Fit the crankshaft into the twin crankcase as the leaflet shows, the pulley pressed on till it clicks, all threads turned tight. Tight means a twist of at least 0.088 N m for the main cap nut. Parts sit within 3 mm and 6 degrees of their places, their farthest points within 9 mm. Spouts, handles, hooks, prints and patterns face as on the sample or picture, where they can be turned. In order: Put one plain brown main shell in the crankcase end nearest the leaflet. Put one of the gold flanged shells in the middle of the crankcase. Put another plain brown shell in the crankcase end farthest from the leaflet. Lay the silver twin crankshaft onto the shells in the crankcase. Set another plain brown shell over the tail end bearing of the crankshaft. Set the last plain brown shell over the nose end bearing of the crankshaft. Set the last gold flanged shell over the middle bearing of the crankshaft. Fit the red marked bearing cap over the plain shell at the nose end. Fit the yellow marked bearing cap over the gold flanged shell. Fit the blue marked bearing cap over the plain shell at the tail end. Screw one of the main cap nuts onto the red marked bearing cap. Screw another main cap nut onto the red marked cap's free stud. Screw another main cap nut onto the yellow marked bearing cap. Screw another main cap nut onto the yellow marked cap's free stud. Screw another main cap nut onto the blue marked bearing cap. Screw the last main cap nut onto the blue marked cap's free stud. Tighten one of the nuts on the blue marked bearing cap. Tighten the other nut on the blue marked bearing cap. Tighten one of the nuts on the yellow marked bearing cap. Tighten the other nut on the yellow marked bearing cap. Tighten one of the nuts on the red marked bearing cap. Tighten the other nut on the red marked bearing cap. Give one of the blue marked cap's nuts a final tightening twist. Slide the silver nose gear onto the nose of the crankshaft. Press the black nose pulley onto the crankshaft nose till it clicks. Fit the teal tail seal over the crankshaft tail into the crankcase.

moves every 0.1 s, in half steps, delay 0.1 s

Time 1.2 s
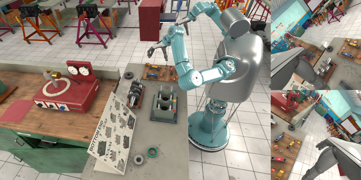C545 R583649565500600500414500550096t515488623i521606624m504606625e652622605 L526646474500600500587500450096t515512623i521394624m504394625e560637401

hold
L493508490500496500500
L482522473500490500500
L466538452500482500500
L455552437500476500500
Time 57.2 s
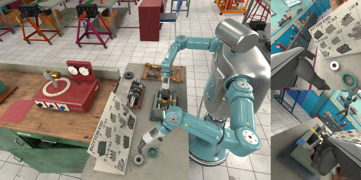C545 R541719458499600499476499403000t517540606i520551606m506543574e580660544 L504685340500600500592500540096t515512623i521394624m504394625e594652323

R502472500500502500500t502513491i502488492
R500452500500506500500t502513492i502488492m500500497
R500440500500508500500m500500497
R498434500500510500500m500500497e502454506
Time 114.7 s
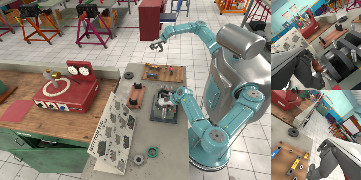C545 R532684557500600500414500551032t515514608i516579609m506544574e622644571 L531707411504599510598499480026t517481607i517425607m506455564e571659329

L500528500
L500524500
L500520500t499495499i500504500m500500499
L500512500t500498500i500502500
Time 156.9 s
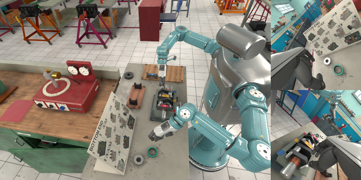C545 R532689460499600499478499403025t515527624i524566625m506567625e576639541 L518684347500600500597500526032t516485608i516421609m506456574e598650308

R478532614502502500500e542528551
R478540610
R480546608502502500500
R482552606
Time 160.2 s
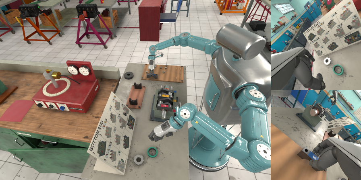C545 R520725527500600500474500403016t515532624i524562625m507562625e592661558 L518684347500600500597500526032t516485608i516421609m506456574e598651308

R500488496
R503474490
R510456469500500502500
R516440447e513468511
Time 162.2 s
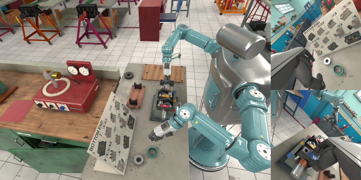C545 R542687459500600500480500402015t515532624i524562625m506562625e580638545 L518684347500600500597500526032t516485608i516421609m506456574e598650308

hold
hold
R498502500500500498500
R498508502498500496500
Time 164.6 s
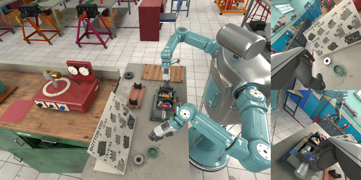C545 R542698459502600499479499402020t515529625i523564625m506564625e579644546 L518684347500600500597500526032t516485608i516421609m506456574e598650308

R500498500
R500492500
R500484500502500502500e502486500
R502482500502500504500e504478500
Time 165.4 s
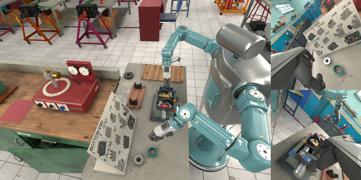C545 R542694459500600500479500402017t515531625i523563625m506563625e579641546 L518684347500600500597500526032t516485608i516421609m506456574e598651308

Rt500505500i500496500m500495500
Rt500505500i500496500m500495500
R500502500t500505500i500496500m500495500
R502510500t500505500i500496500m500495500
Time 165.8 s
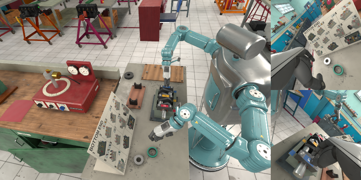C545 R542694459500600500479500402006t515537625i523559625m506557625e579641546 L518684347500600500597500526032t516485608i516421609m506456574e598651308

R502520500t500505500i500496500m500495500
R500524500t500504500i500495500m500496500
R500526500i500495500
R500526500i500499500
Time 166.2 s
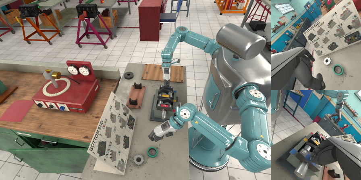C545 R542698459500600500479500402000t515542625i524554625m506552626e579643546 L518684347500600500597500526032t516485608i516421609m506456574e598651308

R500528502t501507498i500498499m500496498
R500530502502500500500t501513495i499496498m500493497
Rt502517493i498493497m499492496
hold
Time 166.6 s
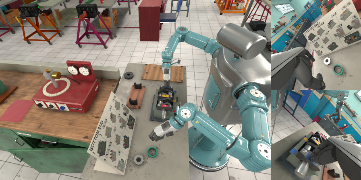C545 R542699459499600500479500402000t515544624i524552625m507550625e579644546 L518684347500600500597500526032t516485608i516421609m506456574e598650308

hold
hold
R500508500
R500488504
R502474522500494500500t501507497i500499499m500499498e517486517
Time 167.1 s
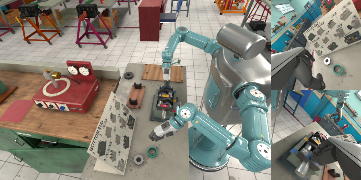C545 R542699460499600501479500402000t515545624i523552625m505550625e579643546 L518684347500600500597500526032t516485608i516421609m506456574e598651308

R506468550498488502500t500492500i501509500m501510500
R508488582500480502500t500482501i501511500m501517501
R508512606500474500500t500482501i501513501m501515501
R508530616500470498500i500509501
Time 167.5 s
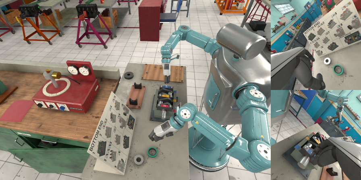C545 R543694470498600500488500401004t515539624i524558625m506558625e585644552 L518684347500600500597500526032t516485608i516421609m506456574e598650308

R508540616500470498500m500504500
R510548612502470500500e542524531
R510552610502470500500t500499500e538518525
R510554610502472498500e529520518
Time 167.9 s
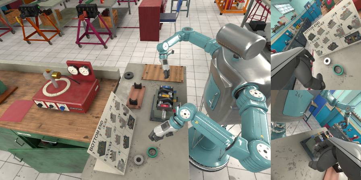C545 R545702494499600500509500400026t515527624i524567626m506568626e595651561 L518684347500600500597500526032t516485608i516421609m506456574e598651308

R508556610502472498500e523522512
R508556608500472500500e517520509
R510556608500472500500e510518505
R510552606502472500500e504516502
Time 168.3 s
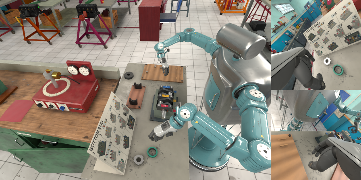C545 R547714517499600499530499404026t515526624i524567626m506568626e601656564 L518684347500600500597500526032t516485608i516421609m506456574e598651308

R507546602502472500500e494512496
R506534580502478500500
R504520554502486500500
R502510528502492500500
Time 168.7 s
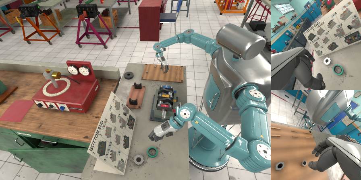C545 R549724538500600499547499412026t515526624i524567626m506568626e601658564 L518684347500600500597500526032t516485608i516421609m506456574e598651308

hold
R498500500
hold
hold
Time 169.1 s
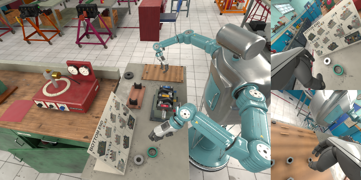C545 R549725542500600499550499413026t515526624i524567626m506568626e600659564 L518684347500600500597500526032t516485608i516421609m506456574e598651308

hold
R498514498502500500500
R498526498
R500530500
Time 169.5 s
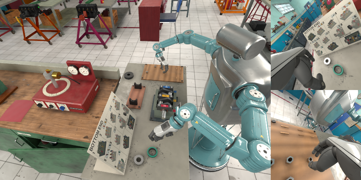C545 R549727541500600500550500413026t515526624i524567626m506568626e600659564 L518684347500600500597500526032t516485608i516421609m506456574e598651308

R500524500500500502500t500503500i500497500m500497500
R500516500t500505500i500494500m500495500
Rm500495500
Rt500504500i500494500m500494500
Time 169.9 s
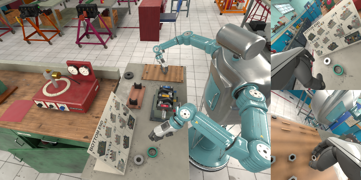C545 R549731542499600500550501413020t515529624i524564626m506565626e599661563 L518684347500600500597500526032t516485608i516421609m506456574e598651308

Rt500504500i500494500m500494500
Rt500504500i500494500m500494500
Rt500499500i500499500m500494500
Rt500502499i499497499m500499499
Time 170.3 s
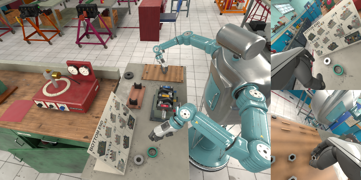C545 R549731541499600500550501413013t515531625i524559626m506558626e599661563 L518684347500600500597500526032t516485608i516421609m506456574e598651308

Rt501507498i499495498m500499498
Rt501512497i499494498m500498498
Rt501510498
hold
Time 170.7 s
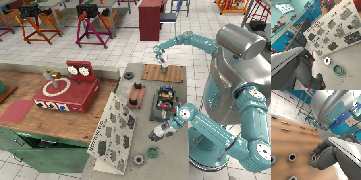C545 R549731542499600500550501413011t515532624i524558626m506558625e600661563 L518684347500600500597500526032t516485608i516421609m506456574e598651308

hold
hold
R500488496t502509497
R497474490
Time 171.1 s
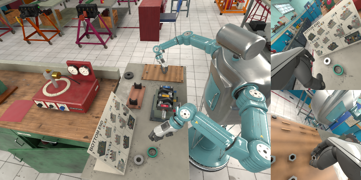C545 R549731541499600500550501413011t514532625i524559626m506558625e600661563 L518684347500600500597500526032t516485608i516421609m506456574e598651308

R494462468500502500500t502510497i498494498
R488456445m500497499
R482444419500504500500i498493498
R479436401500506500500e477474488
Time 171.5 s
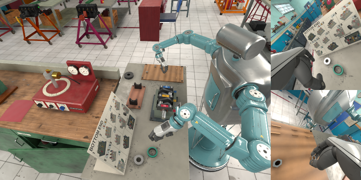C545 R547722533499600501549501413011t515533624i524559626m507557625e599659563 L518684347500600500597500526032t516485608i516421609m506456574e598651308

R478434393e466472480
R478436391500504498500t502511497i499492497m499496498e462476475
R478438389498506498500e454478467
R478440389498506500500e453476463
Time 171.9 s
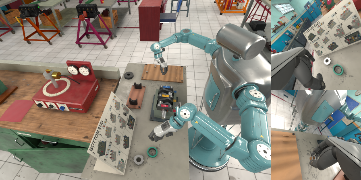C545 R542708510500600501546501411010t515533624i524559626m506557625e592654559 L518684347500600500597500526032t516485608i516421609m506456574e598651308

R478442387498506500500m500497499e449478456
R476446385500506500500e446478448
R476452383500506500500e446474440
R476454383498506502500e447472434
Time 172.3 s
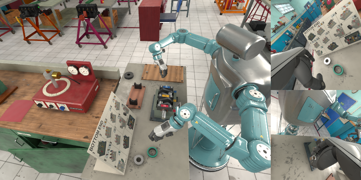C545 R537696486500600501542501409010t515533624i525559626m506557625e581649550 L518684347500600500597500526032t516485608i516421609m506456574e598651308

R475460381498506502500e448476426
R475468379498506500500e450478415
R475476377498506500500
R475484377500506500500
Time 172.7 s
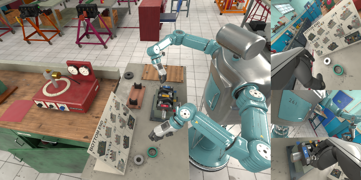C545 R532688460500600501538501407010t515533624i525559626m506557625e570643533 L518684347500600500597500526032t516485608i516421609m506456574e598651308

R475496375500506500500e464498396
R473506376498506502500e470500390
R473520380498506502500e480508389
R478528389498506502500e486518391
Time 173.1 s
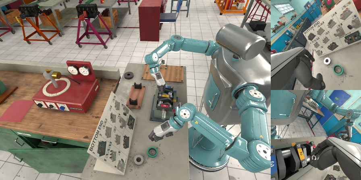C545 R526688433500600501534500406010t515533624i525559626m506557625e562642511 L518684347500600500597500526032t516485608i516421609m506456574e598651308

R484530415e494522412
R488524443500502502500e502516438
R492514475500502502500
R497506492
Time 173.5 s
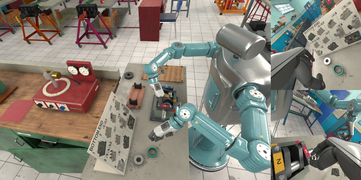C545 R523693417500600501531501405010t515533624i525559626m506557625e561646491 L518684347500600500597500526032t516485608i516421609m506456574e598651308

Rt503511497i498492497m500498499
hold
hold
R498506502
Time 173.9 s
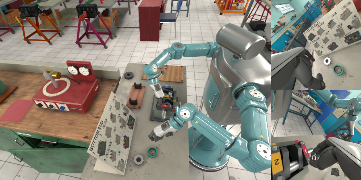C545 R523694417500600500531500405010t515533624i525559626m506557625e561646490 L518684347500600500597500526032t516485608i516421609m506456574e598651308

R496512502
R496514500
R500512498498502500500
R500512500500506500500
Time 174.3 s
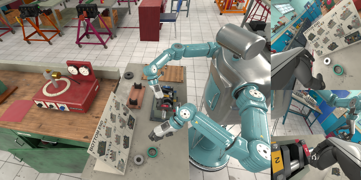C545 R523696417500600500531500405010t515533624i525559626m506557625e561648490 L518684347500600500597500526032t516485608i516421609m506456574e598651308

R500508502500512500500e497512518
R500504500500526500500e498506532
R500502500500540500500
R500500502500552500500
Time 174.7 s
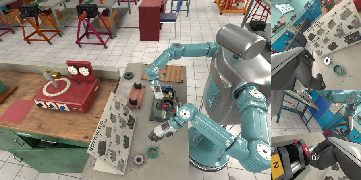C545 R523697417500600500517500401010t515533624i525559626m506557625e560649494 L518684347500600500597500526032t516485608i516421609m506456574e598651308

R500502502500560500500e505458542
R500502502498558500500
R500502500498550498500
R500502500500534498500
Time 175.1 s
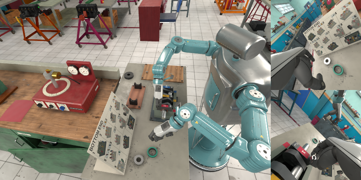C545 R523697417499600500476499403010t515533624i525559626m506557625e561641502 L518684347500600500597500526032t516485608i516421609m506456574e598651308

R500502500500520500500
R500502500500510500500e504482498
R500500500500506500500
hold
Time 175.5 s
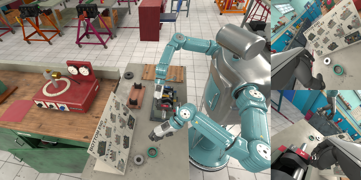C545 R523697417500600499463499407010t515533624i525559626m506557625e562636503 L518684347500600500597500526032t516485608i516421609m506456574e598651308

hold
Rt502508498i498493498m500499500
R498500496t501503499i499498499
R498500494t500499500i500501500m500501500
R497500492t500499500m500502500
